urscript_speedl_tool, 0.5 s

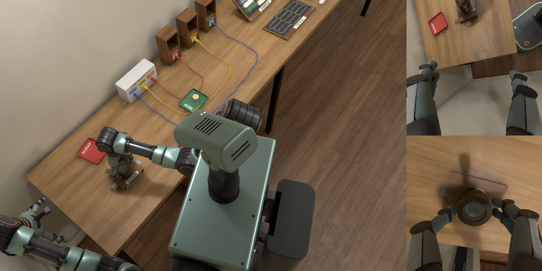R -401 1310 649, 0 100 -1, 38 1 93, 63, tips 0 -41 145, 12 39 146, -12 39 147. L -559 1115 368, 9 90 42, 58 30 -76, 126, tips 0 75 145, 12 -74 147, -12 -74 147. Base. Camera 1368, -5 85 52, 100 5 0

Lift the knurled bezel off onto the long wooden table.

speedl(in_tool([0.002, 0.002, 0.001, 0.00, 0.01, 1.93]), a=5) # right
rq_move(127) # right
set_thumb([0.000, 0.000, 0.000]) # right
set_index([0.000, 0.000, 0.000]) # right
set_middle([0.000, 0.000, 0.000]) # right
speedl(in_tool([0.000, 0.000, 0.000, 0.00, 0.00, 0.00]), a=5) # left
rq_move(0) # left
set_thumb([0.000, 0.000, 0.000]) # left
set_index([0.000, 0.000, 0.000]) # left
set_middle([0.000, 0.000, 0.000]) # left
set_base([0.000, 0.000, 0.000])
